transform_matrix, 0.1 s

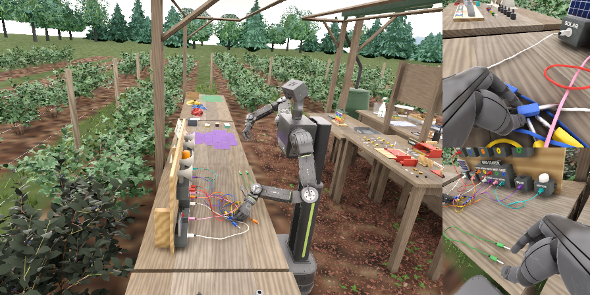R 275 -372 1021, -36 66 -66, 93 33 -17, 11, tips 13 22 104, 13 56 105, 6 36 63, -8 34 56, -18 33 50. L 454 386 814, 67 -1 -74, -3 -100 -1, 1, tips 8 -31 104, 13 -50 106, 6 -38 52, -9 -36 47, -18 -35 43. Base. Camera 650 1736 1739, -7 -93 -35, -100 6 5
right matrix: -0.105 0.926 -0.363 0.275 0.672 0.335 0.660 -0.372 0.733 -0.174 -0.658 1.021; gripper: 0.011; thumb: 0.013 0.022 0.104; index: 0.013 0.056 0.105; middle: 0.006 0.036 0.063; ring: -0.008 0.034 0.056; little: -0.018 0.033 0.050
left matrix: 0.741 -0.028 0.671 0.454 -0.025 -1.000 -0.015 0.386 0.672 -0.006 -0.741 0.814; gripper: 0.001; thumb: 0.008 -0.031 0.104; index: 0.013 -0.050 0.106; middle: 0.006 -0.038 0.052; ring: -0.009 -0.036 0.047; little: -0.018 -0.035 0.043
base: 0.000 0.000 0.000

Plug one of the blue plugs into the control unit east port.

right matrix: -0.105 0.926 -0.363 0.275 0.673 0.335 0.660 -0.371 0.732 -0.174 -0.658 1.021; index: 0.013 0.057 0.105; little: -0.017 0.033 0.050
left gripper: 0.000; thumb: 0.014 -0.049 0.097; index: 0.017 -0.030 0.097
